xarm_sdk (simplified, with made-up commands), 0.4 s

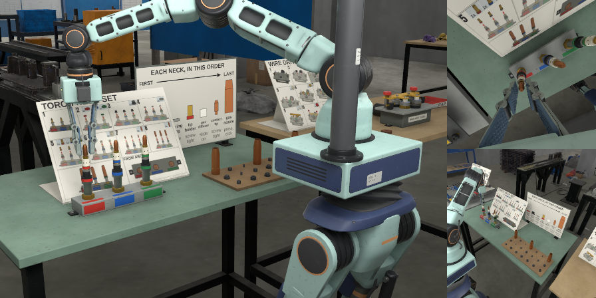R 529 431 180, 0 0 -100, -29 -96 0, 20. Base. Camera -822 1045 586, 75 -60 -28, -62 -78 0
arm.set_servo_cartesian([529.0, 430.9, 179.8, -179.8, 0.0, -16.7])
arm.set_gripper_position(122)
base.move(0.0, 0.0, 0.0)

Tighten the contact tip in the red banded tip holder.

arm.set_servo_cartesian([527.9, 430.4, 178.5, -180.0, 0.0, 24.8])
base.move(0.0, 0.1, 0.0)
